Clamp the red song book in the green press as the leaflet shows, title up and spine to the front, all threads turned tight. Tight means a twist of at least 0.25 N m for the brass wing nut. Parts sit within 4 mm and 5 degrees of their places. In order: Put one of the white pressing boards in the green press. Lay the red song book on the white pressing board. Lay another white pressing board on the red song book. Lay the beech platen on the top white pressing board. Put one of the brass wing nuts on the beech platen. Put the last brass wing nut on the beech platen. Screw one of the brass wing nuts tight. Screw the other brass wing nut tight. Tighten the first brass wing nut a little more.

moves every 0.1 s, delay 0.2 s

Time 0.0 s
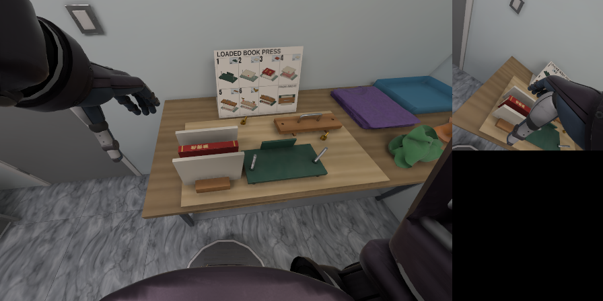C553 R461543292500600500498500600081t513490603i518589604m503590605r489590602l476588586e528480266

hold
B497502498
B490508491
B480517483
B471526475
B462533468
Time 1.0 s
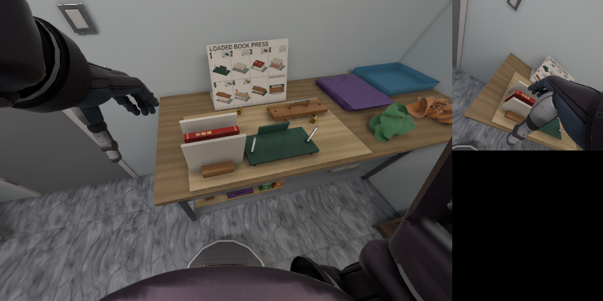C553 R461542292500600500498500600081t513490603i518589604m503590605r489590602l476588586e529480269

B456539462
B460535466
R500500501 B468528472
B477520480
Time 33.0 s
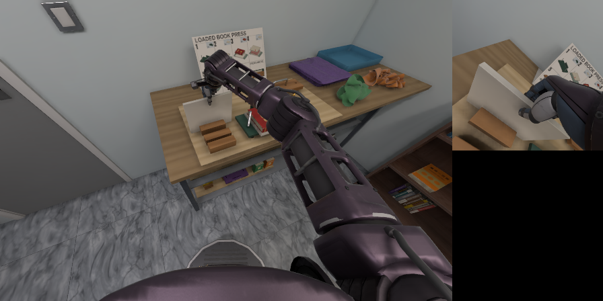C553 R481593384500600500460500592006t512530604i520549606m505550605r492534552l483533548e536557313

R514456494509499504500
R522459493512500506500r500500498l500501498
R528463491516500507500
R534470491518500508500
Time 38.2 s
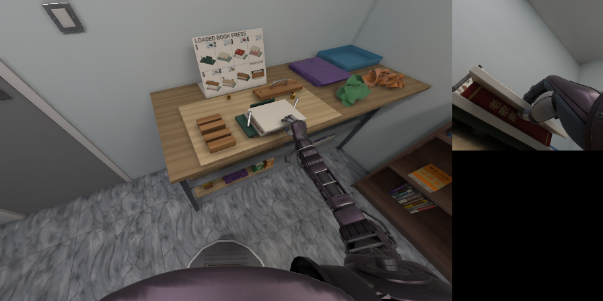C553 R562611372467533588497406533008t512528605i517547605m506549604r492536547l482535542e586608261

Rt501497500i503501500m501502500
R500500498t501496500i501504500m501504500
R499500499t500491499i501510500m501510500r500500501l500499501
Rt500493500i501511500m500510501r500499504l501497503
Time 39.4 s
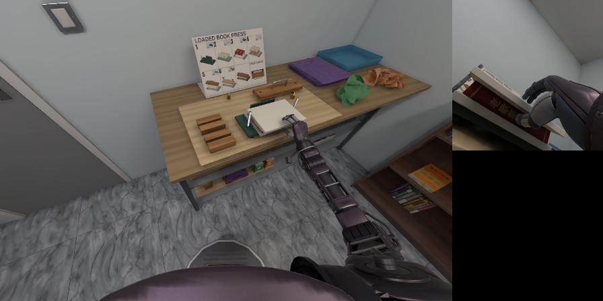C553 R562611370467535588496407535029t513518605i520560605m506560605r492535554l482533549e587608259

R508491485507496498500
R506487495510494497500r500499501
R500489506509494498500
R496492512505496499500e501491519
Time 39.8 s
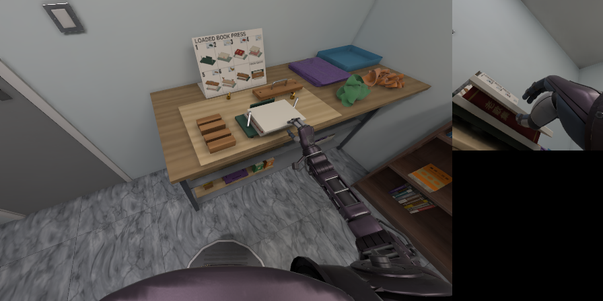C553 R566609363464530588493405529028t513519604i520560605m506560605r492534555l482533550e591606254

R493496517e497494520
R493498518501500499500e495496519
R494499514
R495500510
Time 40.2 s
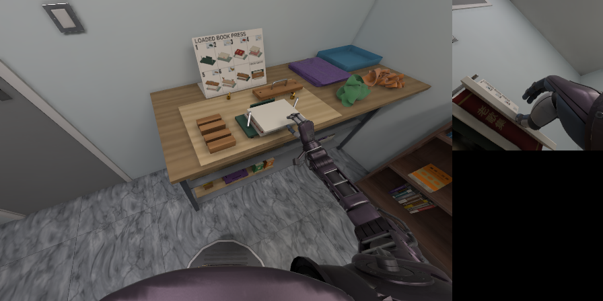C553 R564606369461524589490403522029t513519604i520560605m506560605r492534556l482533550e591602263

Rt500500501
hold
hold
hold
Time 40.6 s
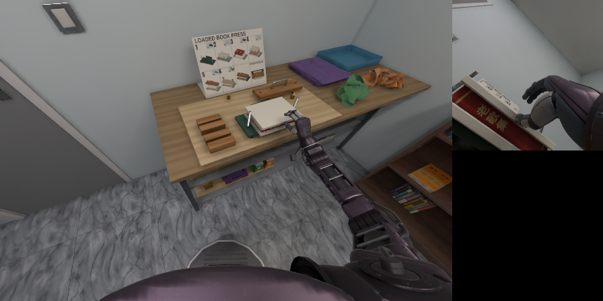C553 R563606372461524589490403522029t513519605i520560605m506560605r492534556l482533550e590602265

hold
hold
hold
R500500500
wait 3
R500498496t500492499i500508500m499508500
R501495492499500500500
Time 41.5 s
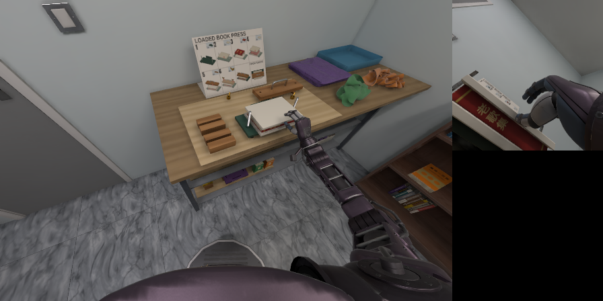C553 R564606372461524589490403522029t513519605i520560605m506560605r492534556l482533550e590602265

R500487488496500498500t500494500i500506500
R496477488492500497500m500502500
R489467492488500495500
R480462498484500493500
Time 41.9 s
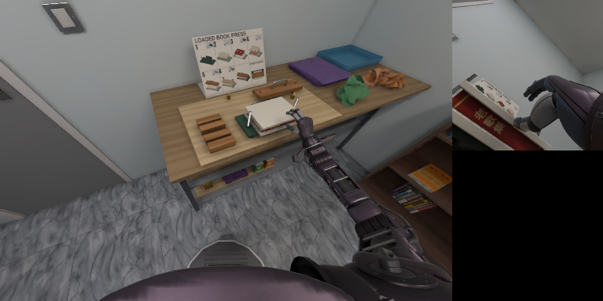C553 R564603369461528588489404526043t513512604i520567605m505568605r492534556l482533550e593601262

R471462504482500492500
R465467508482500492500
R461473510482500492500
R459476512481500492500
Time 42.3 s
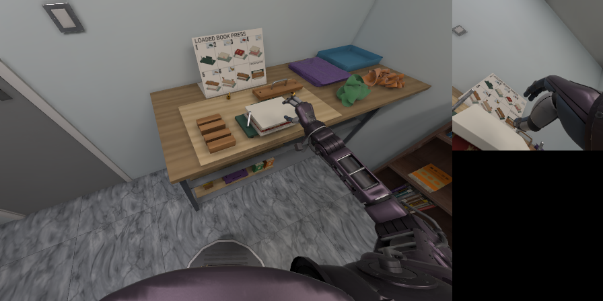C553 R554589369466552578479415548044t513511605i520567605m505568605r492534556l482533550e599593263

R458478512481500492500
R460480513482500492500
R465486512481501492500
R472493511481502493500
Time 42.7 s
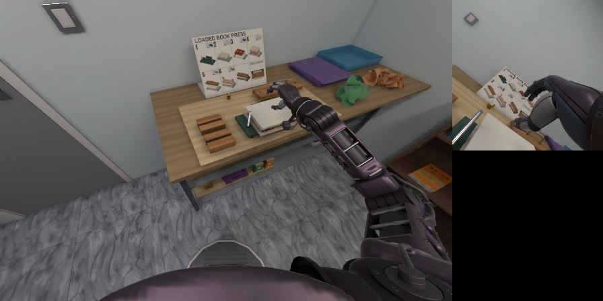C553 R540582373471571564472430565044t513511605i520567605m505568605r492533556l482533550e596588274

R479500511481504493500
R483505511482505493500
R485507510482505494500
R486508510482505494500
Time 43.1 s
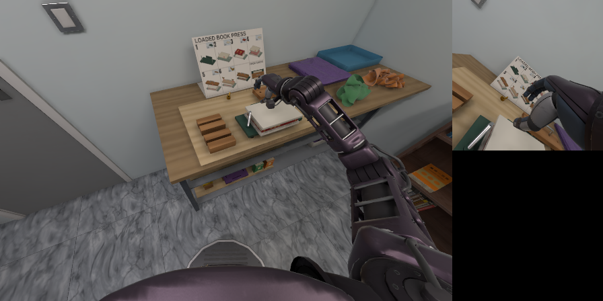C553 R530580377481587545469452582044t513511605i520567605m505568605r492534556l482533550e587581290

R486508510481506494500e475477525
R486508510482506493500e475472524
R486507510483505494500e476470521
R487507509484505494500e473473519
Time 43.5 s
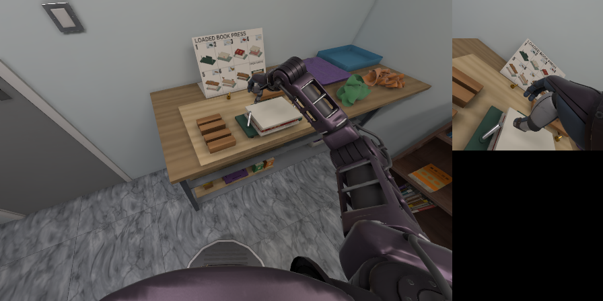C553 R525584380491597522472476593044t513511605i520567605m505568605r492534556l482533550e577574300

R490505507487504496500e478477514
R493503504492503497500
R497500502496501499500
hold
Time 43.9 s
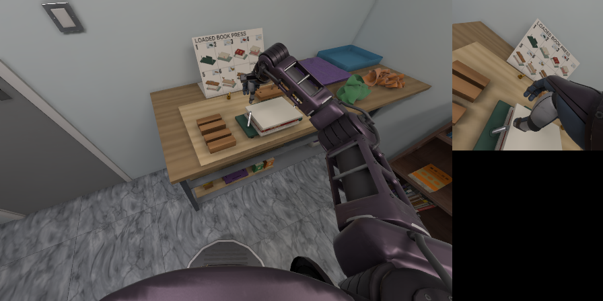C553 R522587383499600502477497597044t513511605i520567605m505568605r492534556l482533550e567563307

R499499499
hold
hold
B502498501
B505493502
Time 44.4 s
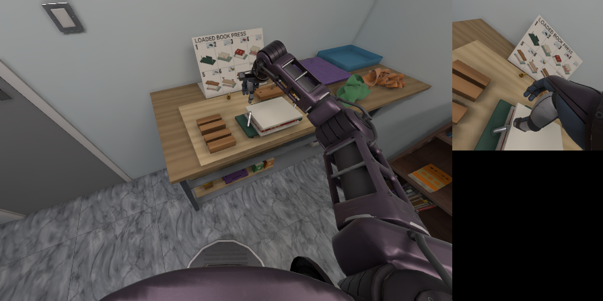C553 R521587384499600500478500597044t513511605i520567605m505568605r492534556l482533550e565562309

B510486504
B515478507
B521471509
B526464511
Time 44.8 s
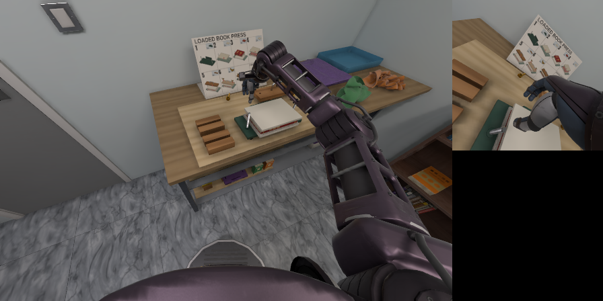C553 R521587384499600500478500597044t513511605i520567605m505568605r492534556l482533550e565562308

B530459513
B533454515
B536450516
B539446517
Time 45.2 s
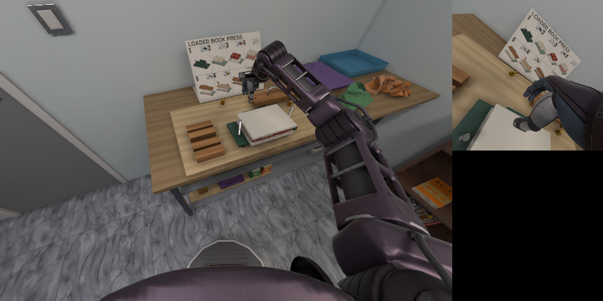C553 R521587384499600500478500597044t513511605i520567605m505568605r492534556l482533550e564562307

B540444518
B542442519
B543442519
B541444518
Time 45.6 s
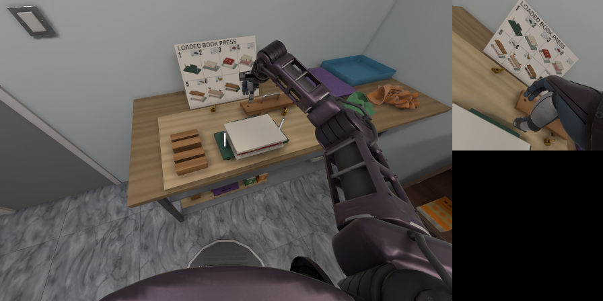C553 R521587384499600500478500597044t513511605i520567605m505568605r492534556l482533550e563562306

B539446517
B537448516
B536451515
B532456514
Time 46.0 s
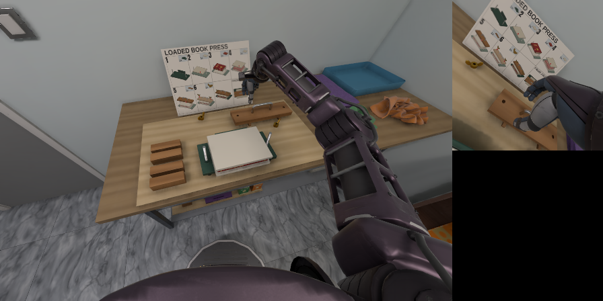C553 R521587384499600500478500597044t513511605i520567605m505568605r492534556l482533550e563562306

B528462512
B523467510
B519474508
B513482506
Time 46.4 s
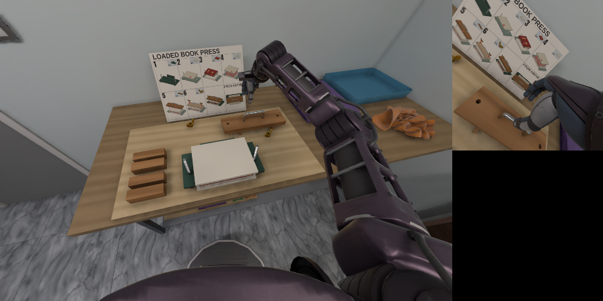C553 R521587383499600500478500597044t513511605i520567605m505568605r492534556l482533550e563562306

B508489504
hold
hold
hold
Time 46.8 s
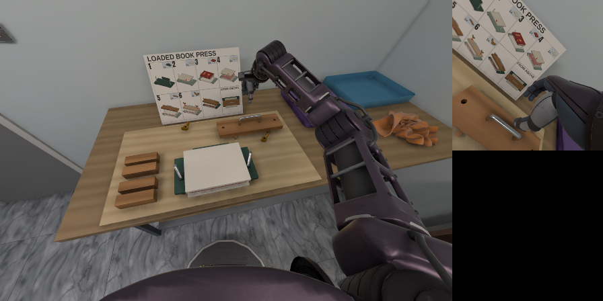C553 R521587383499600500477500597044t513511605i520567605m505568605r492534556l482533550e565562308

hold
hold
R503506498t500502500e505499499
R506512496t500509499i500496500m500496500r500500499e511500496
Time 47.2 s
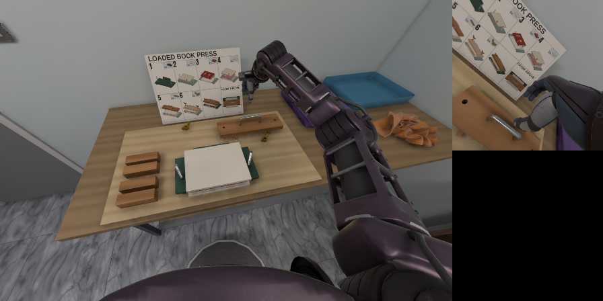C553 R521587384499600500477500597044t513511605i520567605m505568605r492534556l482533550e565562309

R510521494500501499500t500503500r500501500e516499494
R513527493t500509499i500495500m500495500r500500499e517505492
R510525494t500498500i500499500m500499500r500500501e513507493
R506519496500501500500t500498500e507509495
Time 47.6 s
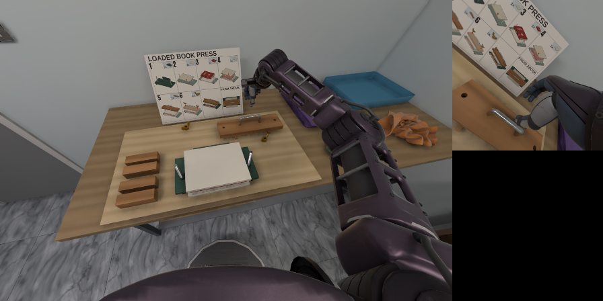C553 R524593382500600500478500598035t513516604i520564605m505564605r492534555l482533550e569562307

R502509498
hold
hold
hold
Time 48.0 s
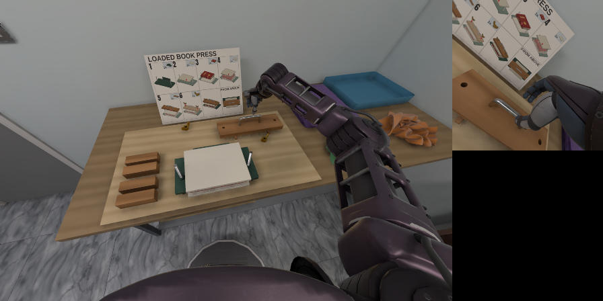C553 R527600381500600500479500598035t513516604i520563605m505564605r492534556l482533550e572565305

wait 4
R498505498t500505500i500495500m500495500
R498512498
R498520499t500505500m500495500
R499524499t500504500i500496500m500495500
R499521499t500504500i500496500m500495500
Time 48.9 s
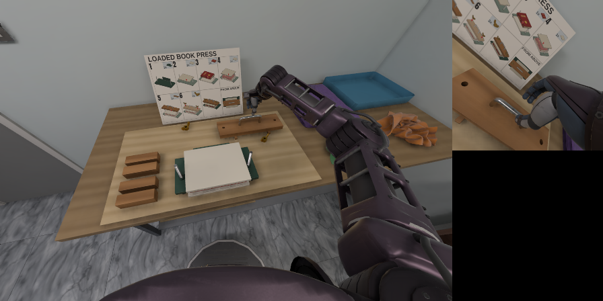C553 R526602381500600500479500598029t513519604i520560605m505560605r492534556l482533550e572566305

R499515499t500504500i500496500m500495500
R499507499t500504500i500495500m500495500
Rt500504500i500496500m500495500
Rt500504500i500495500m500495500
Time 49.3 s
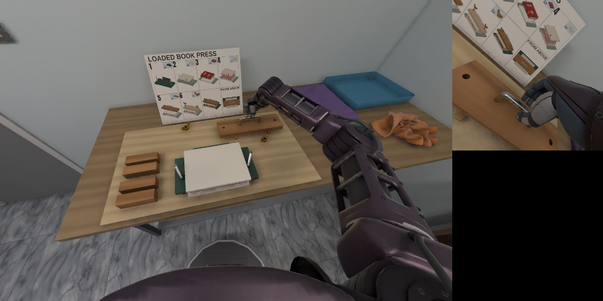C553 R526610381500600500479500598019t513523605i520555605m505554605r492534556l482533550e572569304

Rt500504500i500495500m500495500
Rt500505500i500495500m500499500
Rt499500500i500495500
Rt500508498i499497499m500496498r500500499
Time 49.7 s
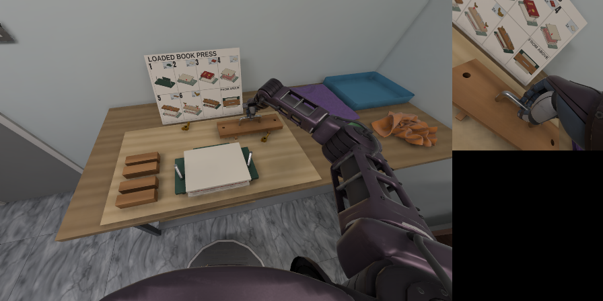C553 R526611381500600500479500598010t513527605i520550606m505549606r492534556l482533550e572570304

Rt501516494i498494497m500491496r500500497l501500498
Rt502522491i498491496m499489495
Ri498491496
Ri498490496m499489495r500500498l501500498
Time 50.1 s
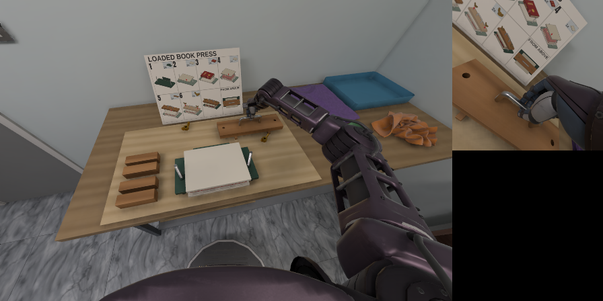C553 R526611381500600500479500598007t513529605i519548605m506548605r492534554l482533549e572570304

R499495498r500500498
R498489497r500500498l500500498
R495478493
R490465486r500500498l500500498
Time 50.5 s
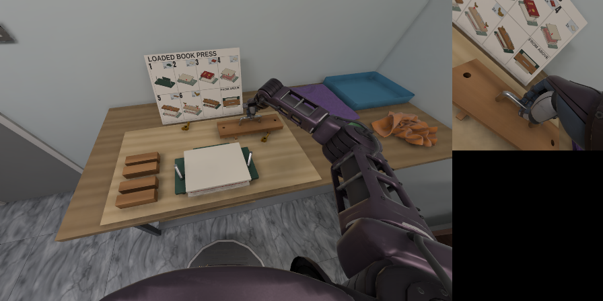C553 R526610381500600500479500598007t512529604i519548605m505548606r492533552l483533546e572569304

R485456476e511473500
R481455468e513465499
R477460461r500501498l500501499e511459499
R474467457
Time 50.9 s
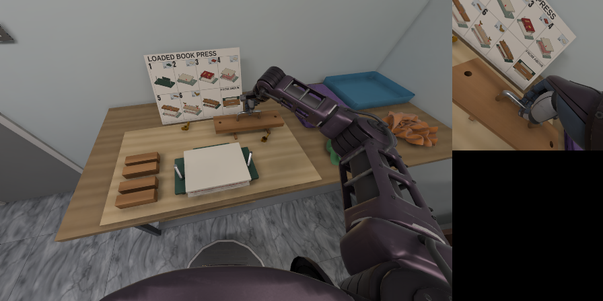C553 R522598374500600500479500598007t513529604i519548605m505548606r492533550l482533545e575564304

R472474453
R470481450
R469486448r499501499l500501499
R467489447e489429497
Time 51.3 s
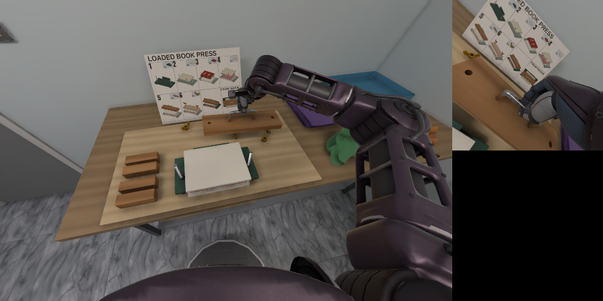C553 R513586358500600501479499598007t513529604i519548605m505548606r492534548l482534544e578552303

R467490446e482416495
R470490446e476426493
R470493447499500500500e469449495
R472496453e464453494
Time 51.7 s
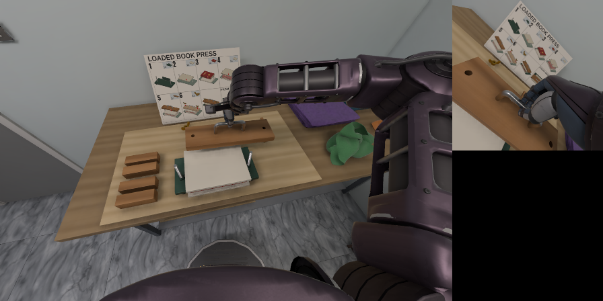C553 R501583338500600501479499598007t513529604i519548605m505548606r491535547l482535543e574533303

R477498461e465459492
R483499472e473472493
R491499484e485487496
Re494496498
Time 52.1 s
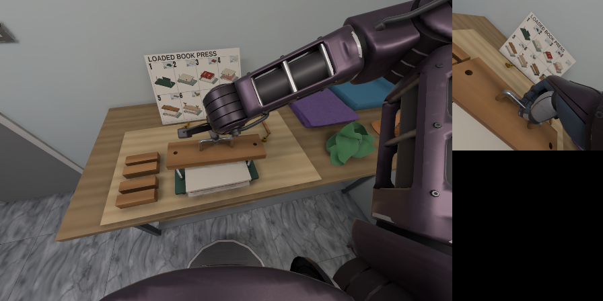C553 R491582321500600500479500598007t513529604i519548605m505548606r491535547l482535543e561514301

hold
hold
hold
R499499499500498500500
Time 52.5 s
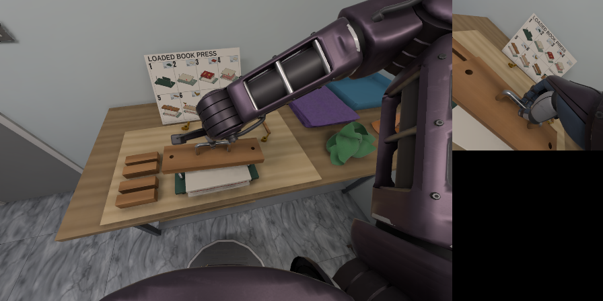C553 R490582318500600500479500598007t513529604i519549605m505548606r491535547l482535543e557511300

R499500499500497500500
R499501500500497500500
R499501500500497500500
hold
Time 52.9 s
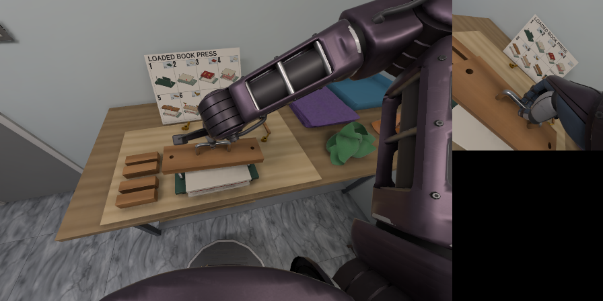C553 R490583318500600500477500597007t513529604i519549605m505548606r491535547l482535543e558511300

hold
hold
hold
R499499499
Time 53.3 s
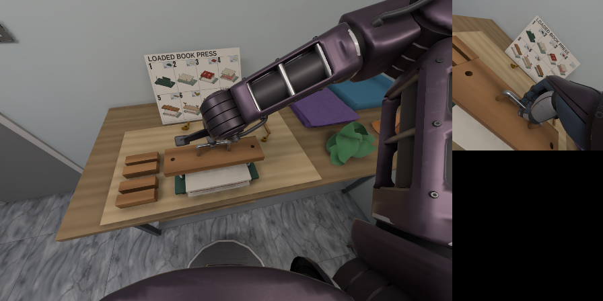C553 R490583319500600500475500597007t513529604i519549605m505548606r491535547l482535543e558512300

R499500499
R499502499
R499502499
R499503499
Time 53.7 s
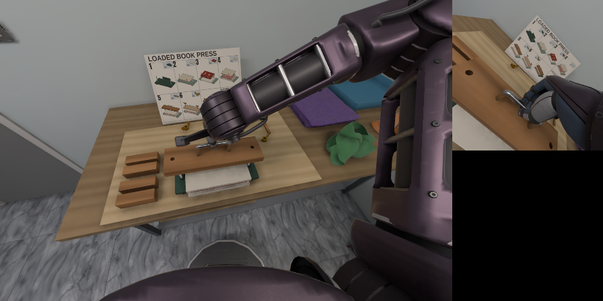C553 R490584319500600500475500597007t513529604i519549605m505548606r491535547l482535543e558512301

R499503499
R499503498
Rt500520492i499490496r500501499
R499500499
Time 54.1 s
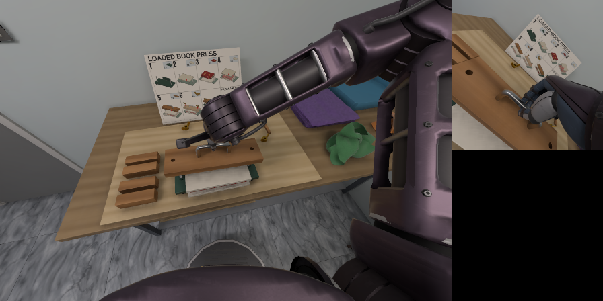C553 R490586319500600500475500597007t513529604i519549605m505548606r491535547l482535543e558514302

hold
R499498499
hold
hold
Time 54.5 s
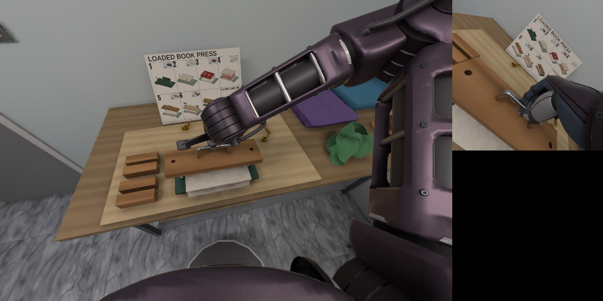C553 R490586319500600500475500597007t513529604i519548605m505548606r491536547l482535543e558514302

R499498499
R499498500500501500500
hold
R500499499
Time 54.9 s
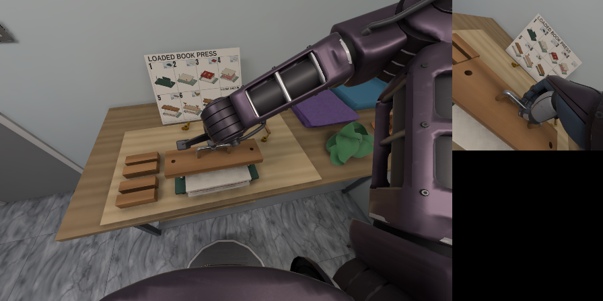C553 R490586319500600500475500597007t513529604i519548605m505548606r491536547l482535543e558514302

hold
R500500498
hold
hold
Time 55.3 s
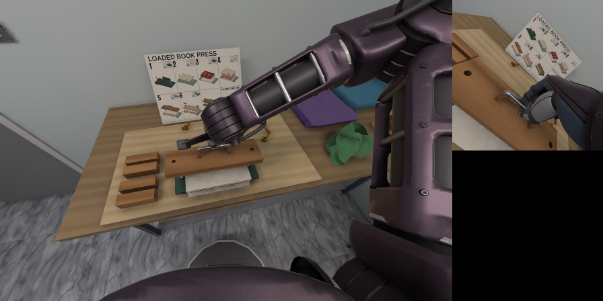C553 R490586319500600500475500597007t512529604i519548605m505548606r491536547l482535543e558514302

hold
hold
hold
hold
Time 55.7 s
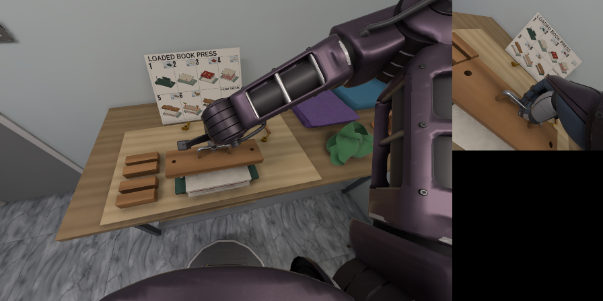C553 R490587319500600500475500597007t512529604i519548605m505548606r491536547l482535543e558514302

hold
hold
R498504498
R498509498
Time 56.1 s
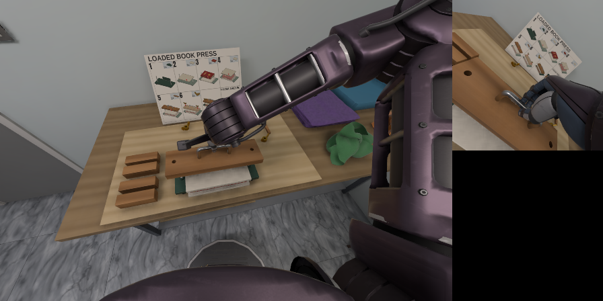C553 R490587319500600500475500597007t512529604i519548605m505548606r491536547l482535543e558514302

R499515499
R499517499500501500500
R499514499
R499508499
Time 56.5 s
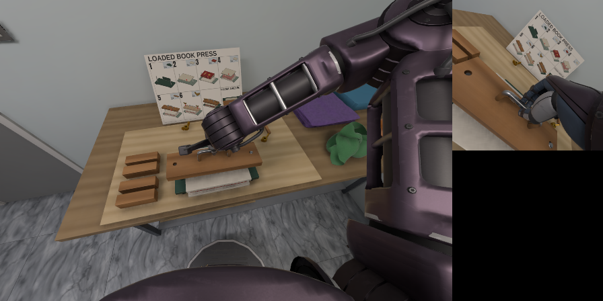C553 R490591319500600500476500597007t513529604i519548605m505548606r491536547l482535543e557517304

hold
hold
R499501499t501515494i499493497m500492496
Rt500505499i500498500m500497499
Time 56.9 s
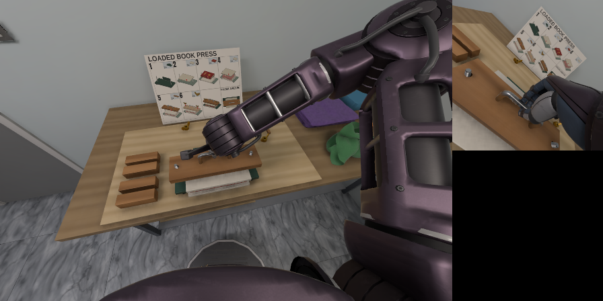C553 R490595319500600500476500597006t512529604i519548605m505548605r491536547l482535543e556520305

R499500499t500499500i500501500m500501500
R499499499t500497500i500503500m500503500
Rt500495500i500505500m500505500
Rt500485499i501515499m500516499r500499503l500499501
Rt500488500i500513500m500513500l500498505
Rt500493500i500508500r500498506l500499503
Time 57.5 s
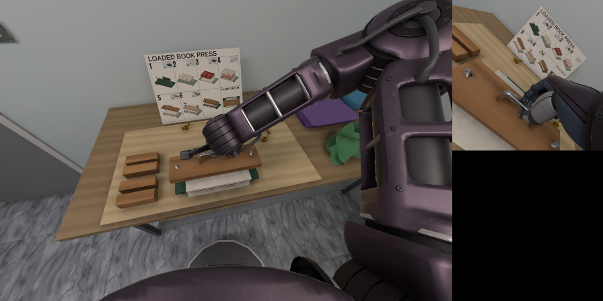C553 R490594319500600500476500597013t512526605i520551605m506551606r491536547l482535543e556520305

hold
R499496499t500496500i500504500m500504500r500500503l501500501
R499490499r500500502
R503483502r500500502l500500501
